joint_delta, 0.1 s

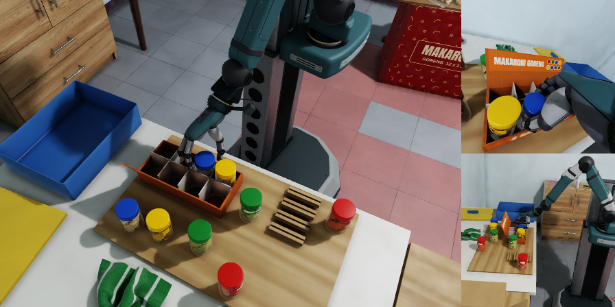R joints 96 29 120 -14 33, 33 -563 873, 30 -24 -92, -52 -85 5, 62, tips 16 9 124, 22 85 125, 4 85 125. Torso joints 578. Base. Camera 429 -975 1632, -37 49 -79, 79 61 0

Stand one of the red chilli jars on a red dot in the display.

R500499500501500501t499500500i499500500m500499500
